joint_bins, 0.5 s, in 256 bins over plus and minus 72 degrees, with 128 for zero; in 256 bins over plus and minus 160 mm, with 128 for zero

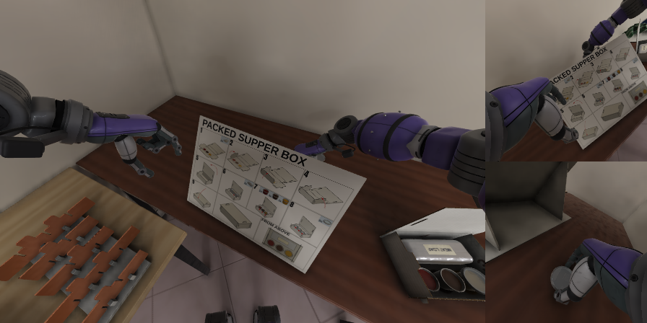R joints 97 49 -104 62 137 -53 -75, 523 -261 815, -16 7 -99, 38 92 0, 35, tips 15 12 124, 15 79 125, 6 43 74, -10 40 66. L joints 102 76 -72 131 94 -52 12, 400 147 1056, -5 -20 -98, -70 71 -10, 38, tips 15 -10 124, 15 -83 125, 6 -43 74, -10 -40 66. Torso joints 448. Base. Head -5 50. Camera 156 -7 1328, 64 -6 -77, -9 -100 0

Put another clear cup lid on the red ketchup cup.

133 131 123 133 130 129 130 45 128 133 127 129 123 127 128 128 123 128 128 125 128 128 128 128 128 128 128 102 128 128 128 128 128 128 128 128 128 128 128 128 129 128 128 128 128 128
